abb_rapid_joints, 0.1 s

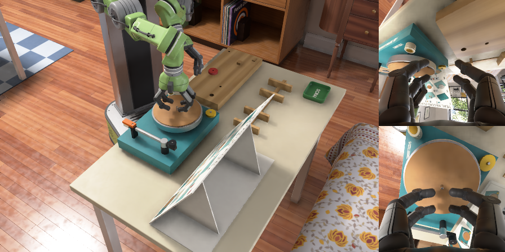R joints -2 33 47 23 133 130 89, 651 -174 114, 0 0 -100, 69 72 0, 23, tips 18 -18 131, 18 20 131, -18 20 131, -18 -20 131. L joints -40 -11 41 94 123 107 85, 524 -43 126, 67 -4 -75, 7 100 0, 50, tips 18 33 147, 18 -33 147, -18 -33 147, -18 33 147. Torso joints 621. Base. Camera 1499 -617 936, -62 37 -69, 52 86 -1
T_ROB_R: MoveAbsJ [-2.4,33.1,46.8,23.4,133.3,129.5,89.4], vmax, fine, tool0;
T_ROB_R: g_MoveTo 22.9;
T_ROB_R: Set_thumb [18.4,-18.4,130.6];
T_ROB_R: Set_index [18.4,20.4,130.6];
T_ROB_R: Set_middle [-18.4,20.4,130.6];
T_ROB_R: Set_ring [-18.4,-20.4,130.6];
T_ROB_L: MoveAbsJ [-39.8,-11.0,41.3,93.5,122.9,106.6,85.3], vmax, fine, tool0;
T_ROB_L: g_MoveTo 50.0;
T_ROB_L: Set_thumb [18.4,33.1,146.7];
T_ROB_L: Set_index [18.4,-32.8,146.5];
T_ROB_L: Set_middle [-18.4,-32.8,146.5];
T_ROB_L: Set_ring [-18.4,32.9,146.5];
Set_torso [620.9];
Set_base [0.0,0.0,0.0];

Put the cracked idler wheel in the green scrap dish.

T_ROB_R: MoveAbsJ [-2.4,32.7,45.0,24.5,134.6,127.7,90.6], vmax, fine, tool0;
T_ROB_R: g_MoveTo 18.9;
T_ROB_R: Set_thumb [18.4,-17.9,130.6];
T_ROB_R: Set_index [18.4,17.4,130.6];
T_ROB_R: Set_middle [-18.4,17.4,130.6];
T_ROB_R: Set_ring [-18.4,-17.4,130.6];
T_ROB_L: g_MoveTo 49.8;
T_ROB_L: Set_thumb [18.4,32.8,146.8];
T_ROB_L: Set_index [18.4,-33.4,147.0];
T_ROB_L: Set_middle [-18.4,-33.4,147.0];
T_ROB_L: Set_ring [-18.4,33.4,147.0];
Set_base [-0.1,-0.1,0.0];
